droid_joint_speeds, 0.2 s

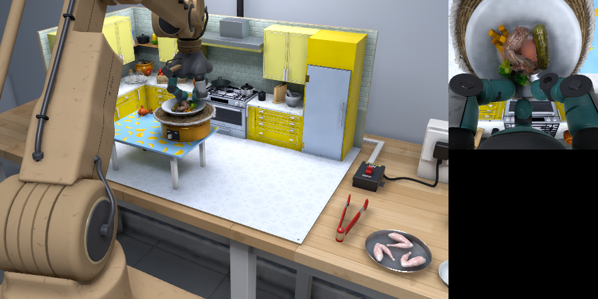R joints -20 44 113 0 90 -41, 653 222 200, 0 0 -100, 49 87 0, 21, tips 0 -22 109, 18 10 109, -18 10 109. Torso joints 93. Camera -233 -393 615, 76 45 -47, 50 -87 -2

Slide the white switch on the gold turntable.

[0.00, 0.00, 0.00, 0.00, 0.00, 0.00, 0.82, 0.000, 0.000, 0.000, 0.000, 0.000, 0.000, 0.000, 0.000, 0.000, 0.000]
